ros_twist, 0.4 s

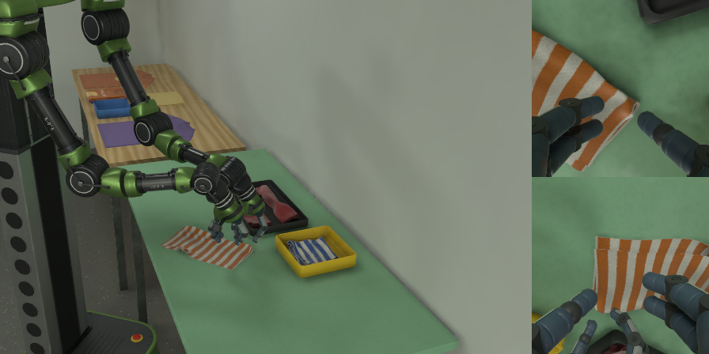R 622 -82 100, -10 26 -96, -99 1 10, 40, tips 0 -29 146, 12 28 147, -12 28 146. L 651 28 45, -4 -8 -100, 96 28 -6, 29, tips 0 24 146, 12 -23 147, -12 -23 146. Base. Camera 1108 -1492 1014, -23 87 -43, 96 27 3

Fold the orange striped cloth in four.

right_twist: {linear: {x: 0.000, y: 0.000, z: 0.000}, angular: {x: 0.00, y: 0.00, z: 0.00}}
right_gripper: {position: 0.040}
right_thumb: {thumb_x: 0.000, thumb_y: 0.000, thumb_z: 0.000}
right_index: {index_x: 0.000, index_y: 0.000, index_z: 0.000}
right_middle: {middle_x: 0.000, middle_y: 0.000, middle_z: 0.000}
left_twist: {linear: {x: 0.001, y: 0.000, z: -0.036}, angular: {x: 0.00, y: 0.00, z: 0.00}}
left_gripper: {position: 0.036}
left_thumb: {thumb_x: 0.000, thumb_y: 0.000, thumb_z: 0.000}
left_index: {index_x: 0.000, index_y: 0.000, index_z: 0.000}
left_middle: {middle_x: 0.000, middle_y: 0.000, middle_z: 0.000}
cmd_vel: {linear: {x: 0.000, y: 0.000}, angular: {z: 0.000}}
